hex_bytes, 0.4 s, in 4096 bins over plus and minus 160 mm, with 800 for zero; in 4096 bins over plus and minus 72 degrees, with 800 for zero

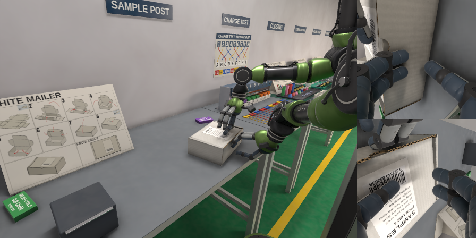R 190 325 719, -48 66 -58, -41 -75 -52, 39, tips 0 -29 145, 12 27 147, -12 27 147. L 239 392 675, -69 53 49, 43 85 -31, 19, tips 0 18 145, 12 -18 147, -12 -18 147. Base. Camera 432, 0 37 93, 100 0 0

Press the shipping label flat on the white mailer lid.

8527FB80280080080090780080680C800800800800800800800800800800800800CF6800800800800800800800800800800800800
